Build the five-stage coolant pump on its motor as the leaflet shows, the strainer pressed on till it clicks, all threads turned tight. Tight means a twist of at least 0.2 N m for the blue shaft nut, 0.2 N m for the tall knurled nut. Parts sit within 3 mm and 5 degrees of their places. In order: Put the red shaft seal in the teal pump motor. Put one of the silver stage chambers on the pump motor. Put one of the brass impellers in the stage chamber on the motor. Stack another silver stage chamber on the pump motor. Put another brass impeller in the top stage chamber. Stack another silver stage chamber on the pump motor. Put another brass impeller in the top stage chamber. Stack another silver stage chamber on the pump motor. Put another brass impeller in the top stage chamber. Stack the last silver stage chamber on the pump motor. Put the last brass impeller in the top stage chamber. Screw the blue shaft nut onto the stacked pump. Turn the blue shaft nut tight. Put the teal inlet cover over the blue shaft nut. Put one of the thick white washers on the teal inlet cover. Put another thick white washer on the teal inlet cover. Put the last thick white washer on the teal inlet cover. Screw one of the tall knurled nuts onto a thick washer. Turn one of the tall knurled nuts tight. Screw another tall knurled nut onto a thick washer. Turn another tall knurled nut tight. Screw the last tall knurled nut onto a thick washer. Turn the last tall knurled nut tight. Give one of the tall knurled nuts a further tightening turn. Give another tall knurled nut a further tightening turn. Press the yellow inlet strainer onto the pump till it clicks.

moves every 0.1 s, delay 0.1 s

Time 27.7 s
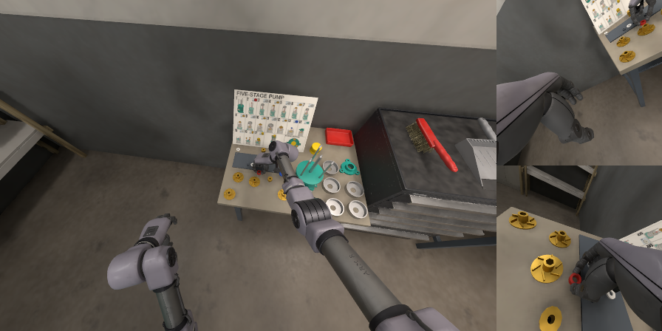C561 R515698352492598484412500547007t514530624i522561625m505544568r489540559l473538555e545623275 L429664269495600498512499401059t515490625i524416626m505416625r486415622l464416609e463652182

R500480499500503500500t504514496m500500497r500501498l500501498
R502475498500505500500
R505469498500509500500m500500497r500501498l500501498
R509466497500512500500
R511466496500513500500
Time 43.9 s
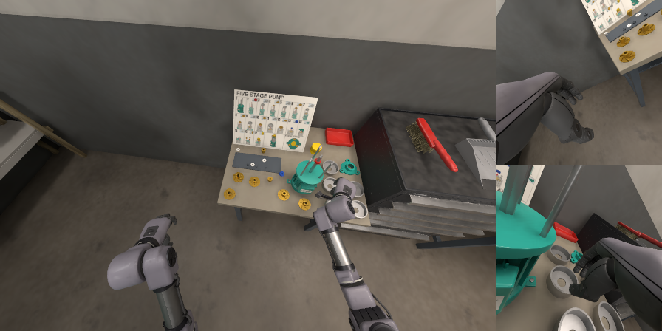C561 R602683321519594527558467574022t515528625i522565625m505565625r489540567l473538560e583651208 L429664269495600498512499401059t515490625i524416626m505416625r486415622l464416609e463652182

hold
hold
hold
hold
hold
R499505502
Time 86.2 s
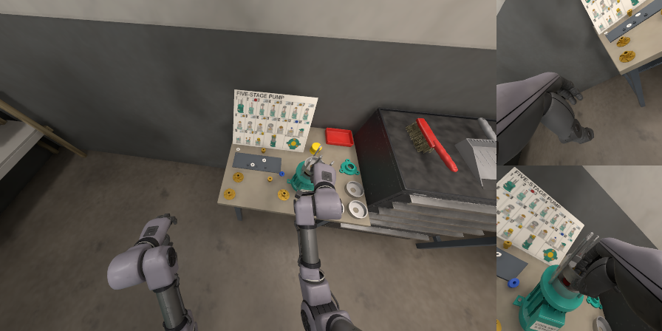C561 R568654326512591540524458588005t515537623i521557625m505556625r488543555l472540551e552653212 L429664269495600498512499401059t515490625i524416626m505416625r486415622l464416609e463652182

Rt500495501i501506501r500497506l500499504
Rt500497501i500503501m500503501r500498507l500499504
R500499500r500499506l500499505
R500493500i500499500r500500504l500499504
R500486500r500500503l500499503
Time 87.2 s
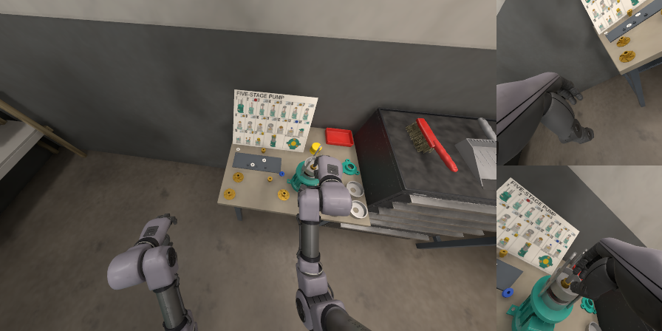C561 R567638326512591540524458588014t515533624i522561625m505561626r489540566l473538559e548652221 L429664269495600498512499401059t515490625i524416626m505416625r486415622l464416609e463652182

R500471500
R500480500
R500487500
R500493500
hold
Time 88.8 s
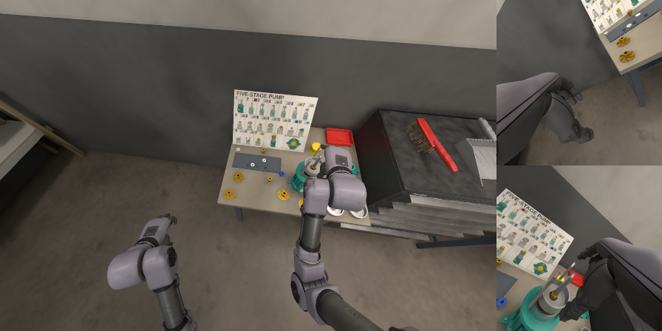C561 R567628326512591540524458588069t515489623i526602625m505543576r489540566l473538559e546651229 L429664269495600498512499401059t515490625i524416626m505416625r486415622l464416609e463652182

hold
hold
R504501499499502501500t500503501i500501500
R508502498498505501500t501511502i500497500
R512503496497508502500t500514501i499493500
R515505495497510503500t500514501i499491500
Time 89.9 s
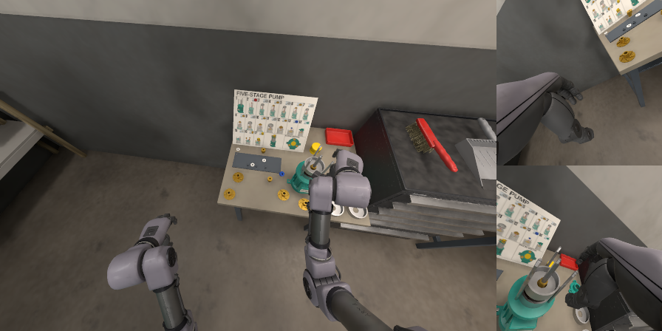C561 R579632322513595529549469581034t515514624i524584626m505544574r489540566l473538559e558651231 L429664269495600498512499401059t515490625i524416626m505416625r486415622l464416609e463652182

R508518494497510503500i499489500
R507526493498511504500t500499500i500495500
R507534491498514506500t500501500i500496500
R504539489497516507500t500507498i499491498m500500499
R500541488497516507500t499500500i500498500m500499500
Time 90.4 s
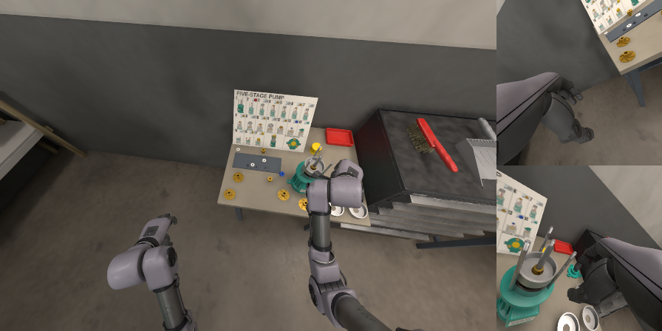C561 R583643318511597523566476571023t515520624i523573626m505544574r489540566l473538559e560652226 L429664269495600498512499401059t515490625i524416626m505416625r486415622l464416609e463652182

R496542487498517507500t500503500i500496500
R493541486498517507500t500498501i500504501
R489542485498517507500
R486542485499517507500m500501500
R485538485500516506500i500501500
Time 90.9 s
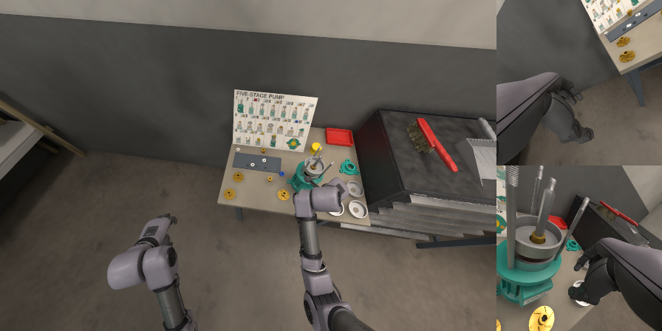C561 R579667310503599516589490545019t515523624i523571626m505543574r489540566l473538559e551653215 L429664269495600498512499401059t515490625i524416626m505416625r486415622l464416609e463652182

R485535486500514506500
R487529489501512506500
R490523491501510504500
R492517493500507503500
R494511496500504502500
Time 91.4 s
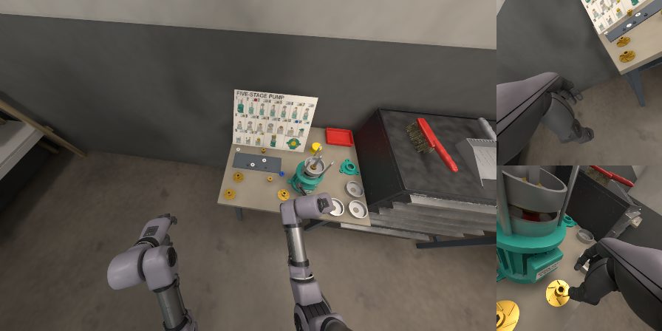C561 R572683304497599517597498524020t515522624i523571626m505544574r489540566l473538559e545652209 L429664269495600498512499401059t515490625i524416626m505416625r486415622l464416609e463652182

R498505498500502501500
hold
R500500500
hold
hold
R500504503
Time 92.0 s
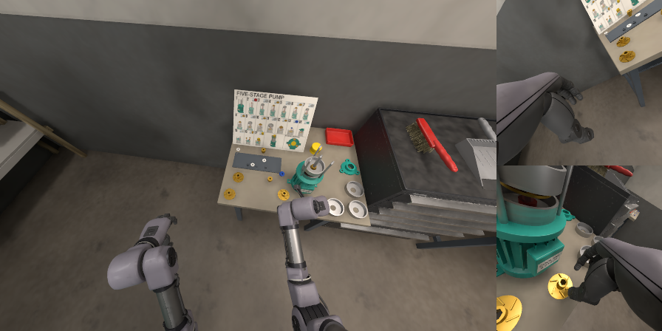C561 R571685303496598517598500521020t515522624i523571626m505544574r489540566l473538559e544652209 L429664269495600498512499401059t515490625i524416626m505416625r486415622l464416609e463652182

R499510506
R499515507500501500500
R498516507
R499516505
R500515503t500502500i500498500
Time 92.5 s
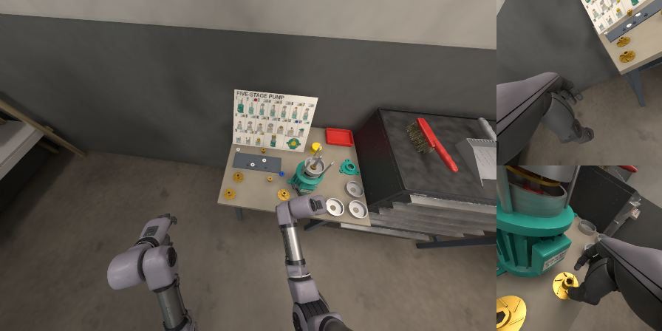C561 R571691306497598517598500520020t515522624i523571626m505544574r489540566l473538559e545653211 L429664269495600498512499401059t515490625i524416626m505416625r486415622l464416609e463652182

R500512501t500506500i499494500
R500509500t500509500i499491500
R500505500i499494500
Rt500505500i499494500
Rt501503499i500496499
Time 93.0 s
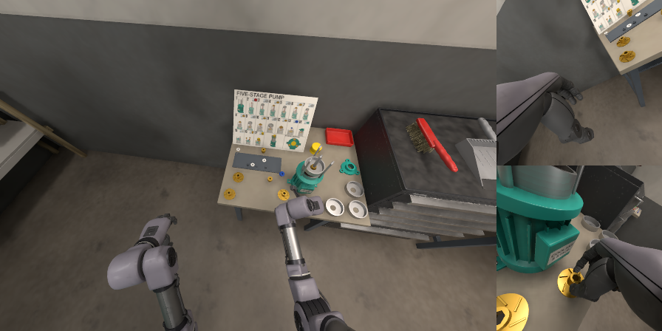C561 R571696307497598517598500520009t515530625i522563626m505544574r489540566l473538559e546653211 L429664269495600498512499401059t515490625i524416626m505416625r486415622l464416609e463652182

Rt501510497i499488496m500500497r500500498l500500498
Rt502518493i498482492r500500497
Rt502520493i498481492m500500497r500500497l500500497
Rt503522493i498480492m500500497r500500497
Rm500500497r500500497l500500498
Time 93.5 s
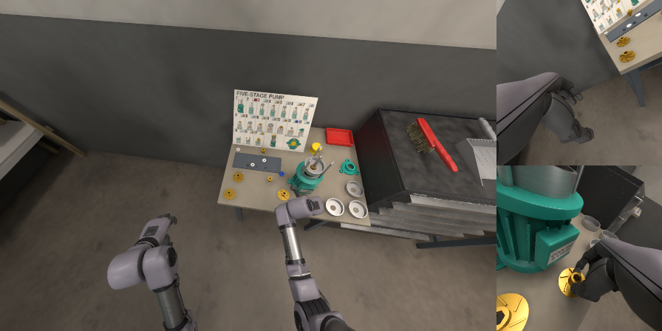C561 R571696306496598517598500520006t513531624i522560625m505544571r489541563l473538556e546653211 L429664269495600498512499401059t515490625i524416626m505416625r486415622l464416609e463652182

Rt506521493m500500497r500500497l500500498
Rm500500497r500501497l500500498
R499499500
R499493499m500500497r500501497l500501498
R498486498
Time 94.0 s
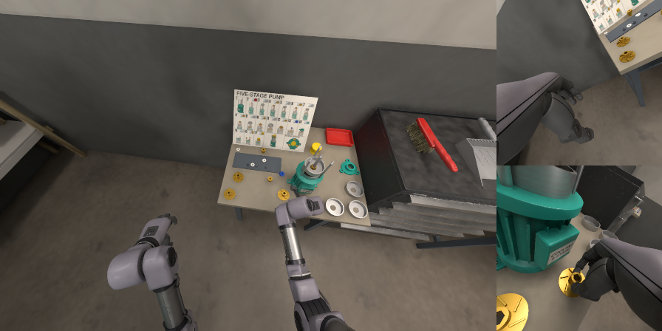C561 R571696306496598517598500520005t513532624i522560625m505544566r488541558l473538554e546653211 L429664269495600498512499401059t515490625i524416626m505416625r486415622l464416609e463652182

R499479499500498500500t505517494i499483493m500500497r500501498l500501498
R499475499500495500500t504511497i499489496m500501498r500501499
R500469500500491500500t504513496i499487495l500501499
R501466500500488500500t503516495i499485494
R504460502500485500500t503518494i499483493l500501499
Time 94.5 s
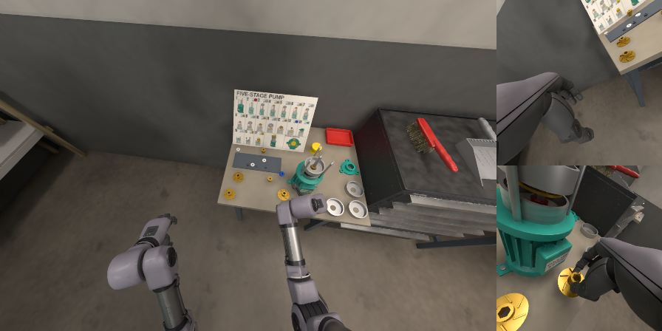C561 R570685306495598517596500527006t515531624i522560625m505545563r488543556l472539551e544652210 L429664269495600498512499401059t515490625i524416626m505416625r486415622l464416609e463652182

R507456504500482500500t503520493i498481492
R510455506500481500500t503521493
R513456508500481500500
R515455510500481500500t504521493
R517456511500482500500
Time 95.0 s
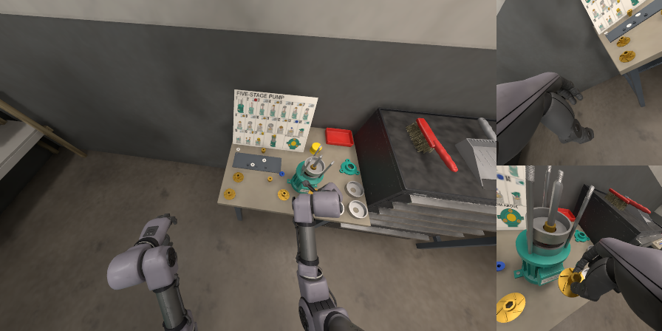C561 R575660308490598514581500559005t514532624i522560625m505545563r488543556l472540551e557653218 L429664269495600498512499401059t515490625i524416626m505416625r486415622l464416609e463652182

R517457511500482500500
R516456512500481500500
R514458512500482500500
R513459512500482500500
R510464510500485500500
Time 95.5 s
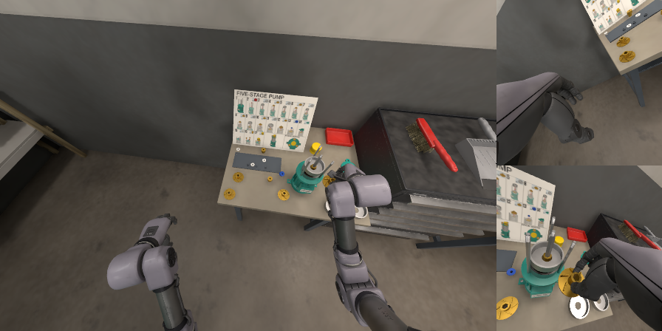C561 R582638314486599510557500582005t514532624i522560625m505545563r488543556l472540550e591645232 L429664269495600498512499401059t515490625i524416626m505416625r486415622l464416609e463652182

R508470509500488501500
R505478509500490501500
R504484509500492501500
R501489511500493501500
R499492513500494501500
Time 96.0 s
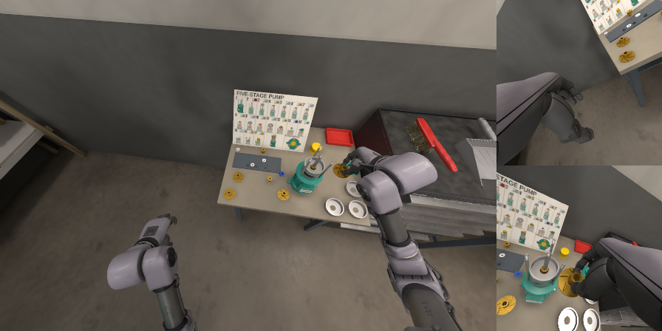C561 R586625319485599506539500592005t514532624i522560625m505545563r488543556l472540550e613630237 L429664269495600498512499401059t515490625i524416626m505416625r486415622l464416609e463652182

R494495517500493500500
R488498521501491500500
R481499523501488500500
R478499523500487500500
R478499522500488500500t505520493i498480492
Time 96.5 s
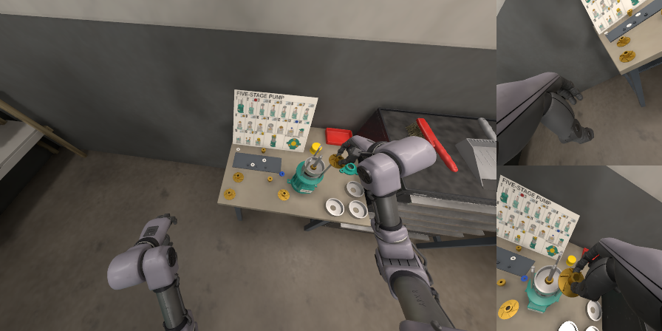C561 R581624327483599504526500597005t514532624i522560625m505545563r488543556l472540550e602634246 L429664269494600498512499401059t515490625i524416626m505416625r486415622l464416609e463652182

R481499518500490500500
R486499512500493500500
R491499507501495500500
R496500503
hold
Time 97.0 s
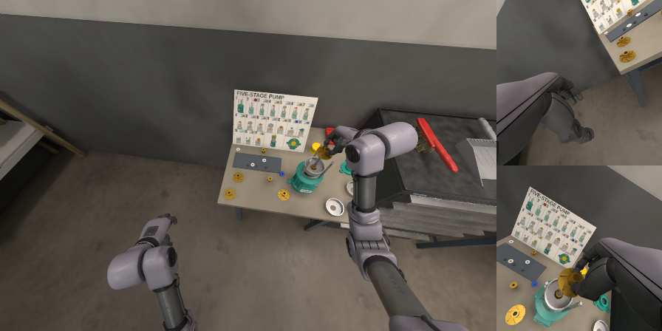C561 R572623336483599502508500600006t515532624i522560625m505545563r488543556l472540550e587636256 L429664269495600498512499401059t515490625i524416626m505416625r486415622l464416609e463652182

R500500500
hold
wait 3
R500501500499499500500
R500503500499499499500
R500504500499498498500
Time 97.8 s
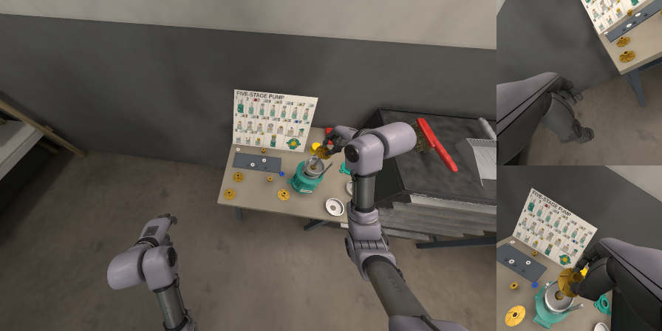C561 R572624336483599501508500600006t515532624i522560625m505545563r488543556l472540550e587636256 L429664269495600498512499401059t515490625i524416626m505416625r486415622l464416609e463652182

R500505500499497498500
R500505501
R500505501
R500505500
R500505500
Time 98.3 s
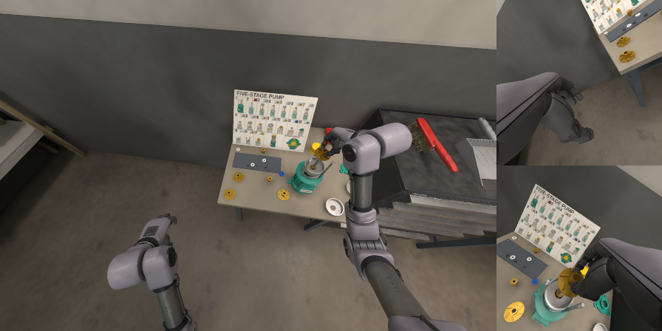C561 R572626336485599499505501600006t515532624i522560625m505545563r488543556l472540550e586637255 L429664269495600498512499401059t515490625i524416626m505416625r486415622l464416609e463652182

R500505500
R500505500
R500505500
R500505500
R500505500
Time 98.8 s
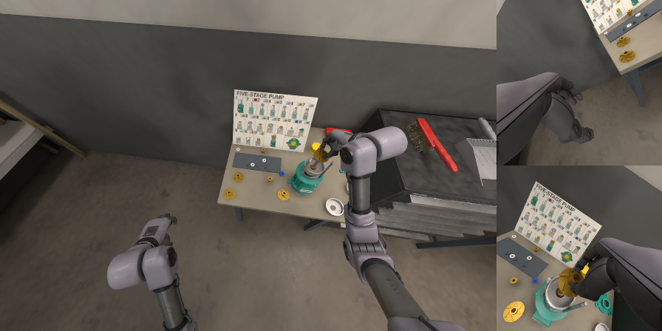C561 R572629336485599500505501600006t515532624i522560625m505545563r488543556l472540550e586638253 L429664269495600498512499401059t515490625i524416626m505416625r486415622l464416609e463652182

R500505500
R500505500
R500505500
R500505500
R500505500
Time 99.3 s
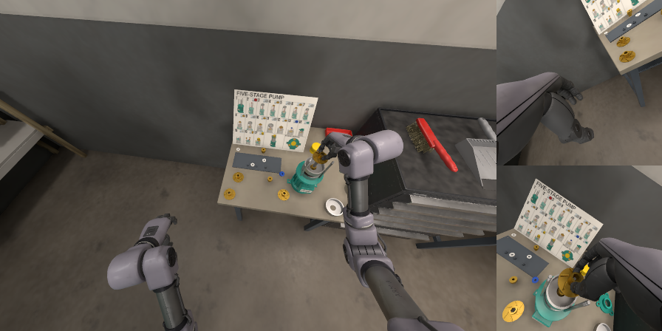C561 R572632336485599500505501600006t515532624i522560625m505545563r488543556l472540550e586639251 L429664269495600498512499401059t515490625i524416626m505416625r486415622l464416609e463652182

R500504500
R500502500
hold
hold
R500502500500498500500t506530487i498471485l500500501
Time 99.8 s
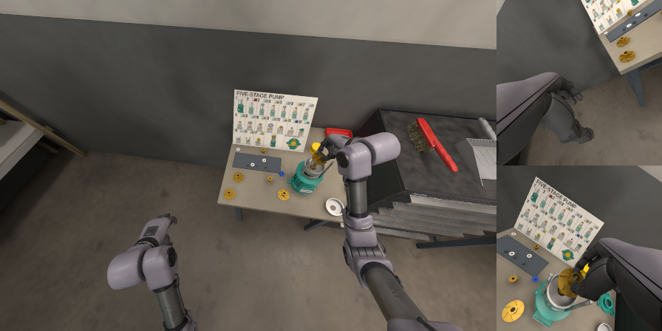C561 R572634336485599500505501600006t515532624i522560625m505545563r488543556l472540550e586639251 L429664269495600498512499401059t515490625i524416626m505416625r486415622l464416609e463652182

R500504500500495500500t507538481i497464478
R500506501500493500500t507538480i497463477
R500507501500493500500t508539480i497462477
R501508500500494500500i497463477l500500499
R500510500500496500500
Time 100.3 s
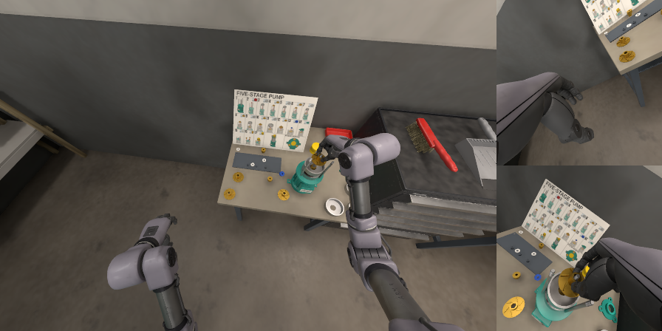C561 R572636336485599498496501600004t513533624i522560625m505545563r488543556l472540551e589639250 L429664269495600498512499401059t515490625i524416626m505416625r486415622l464416609e463652182

R500516500
R500522500
R500524500
R500523500
R500519500500501500500
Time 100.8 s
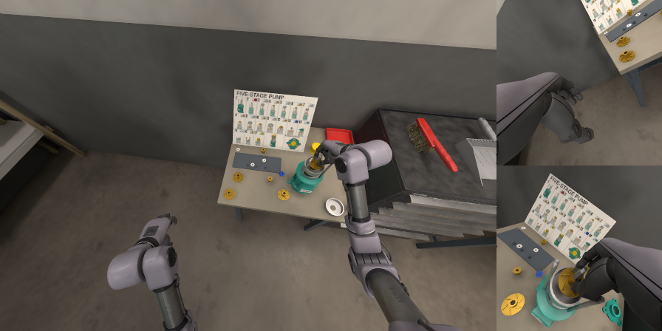C561 R572645336485599498493501600004t514533624i522559625m505545563r488543556l472540550e589641245 L429664269495600498512499401059t515490625i524416626m505416625r486415622l464416609e463652182

R500516500500502500500
R500514500500502500500
R500513500500503499500
R500513500500503499500
R500516500500503500500t506539480
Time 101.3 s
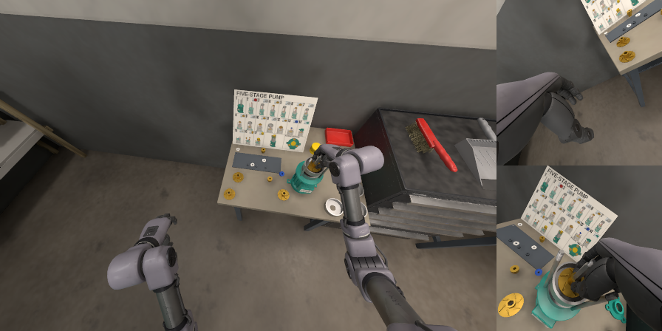C561 R572650336486599499498501600004t514533624i522559625m505545563r488543556l472540550e586643242 L429664269495600498512499401059t515490625i524416626m505416625r486415622l464416609e463652182

R500515499500503500500
R500513500500503500500
R501511500500503500500
R501511500500503500500
R501511500500503500500
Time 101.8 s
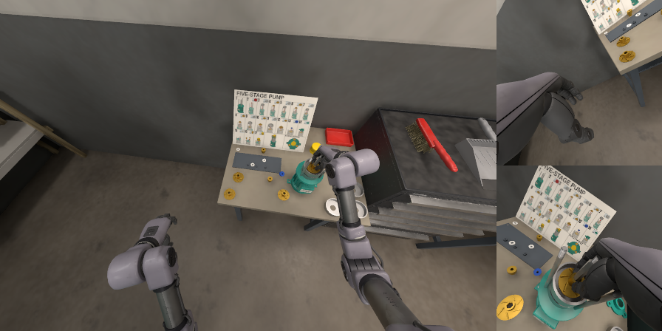C561 R572652336485599499503501600004t512533624i521559625m505545563r488543556l472540550e584644241 L429664269495600498512499401059t515490625i524416626m505416625r486415622l464416609e463652182

R501512500
R501511500500501500500
hold
hold
R501510500500494500500t508538481i497464478
R501512500500488500500t508536482i497466480
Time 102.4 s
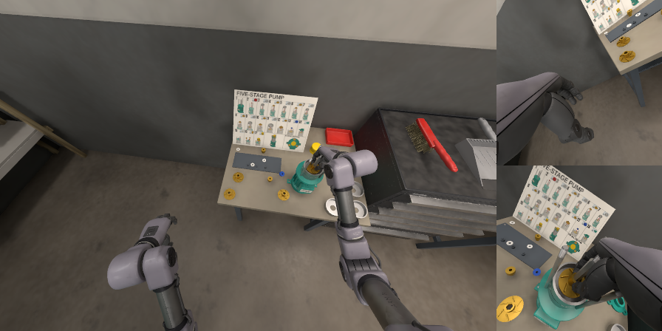C561 R572653336485599499504501600004t511533623i521559625m505545563r488543556l472540550e584644241 L429664269495600498512499401059t515490625i524416626m505416625r486415622l464416609e463652182

R501513500500490500500
R501514499t506535483i497467481
R500514499500503500500
R500514498500508500500t506535484i498469482
hold
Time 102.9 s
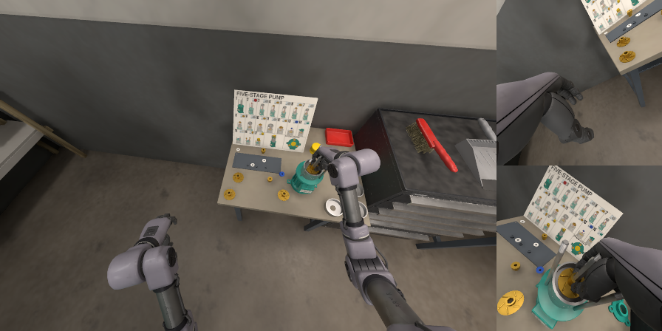C561 R572654336485599498497501600005t512532623i521558625m505545563r488543556l472540550e585644241 L429664269495600498512499401059t515490625i524416626m505416625r486415622l464416609e463652182

R501511498500502500500
R501511499500501500500
Rt507534485i497469483
hold
R501511498500499500500
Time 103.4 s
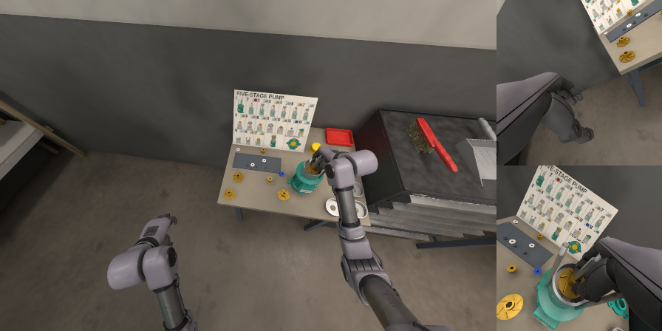C561 R572654336485599499501501600004t512532623i521558625m505545563r488543556l472540550e584644241 L429664269495600498512499401059t515490625i524416626m505416625r486415622l464416609e463652182

R501512498500496500500
R501512499500492500500
R501513499
R500514498
R500514498500504500500
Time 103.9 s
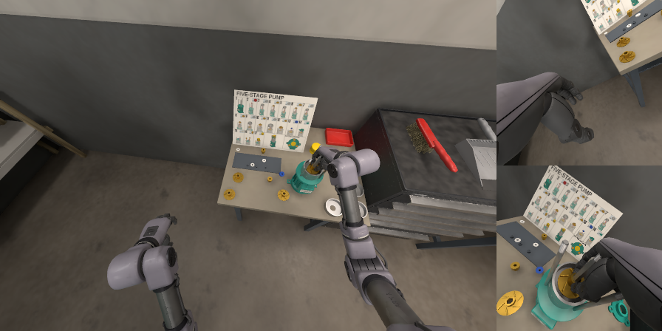C561 R572654336486599498493501600005t513531624i521558625m505545563r488543556l472540550e587644241 L429664269495600498512499401059t515490625i524416626m505416625r486415622l464416609e463652182

R500514498500508500500
R500514498500506500500
hold
hold
R501515498500496500500
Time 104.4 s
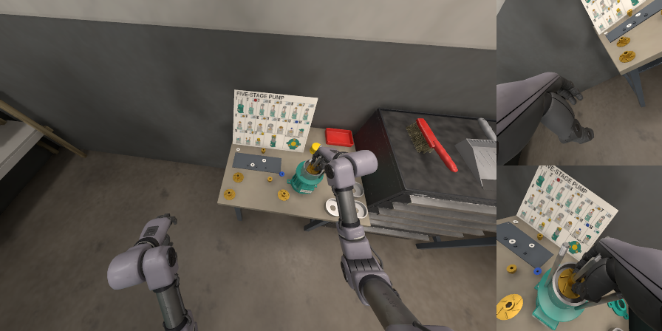C561 R572654336486599499501501600004t512532623i521558625m505545563r488543556l472540550e584645241 L429664269495600498512499401059t515490625i524416626m505416625r486415622l464416609e463652182

R501516499500492500500
R501517499500493500500
R500518498500498500500
R500518497500504500500
R500518497500508501500
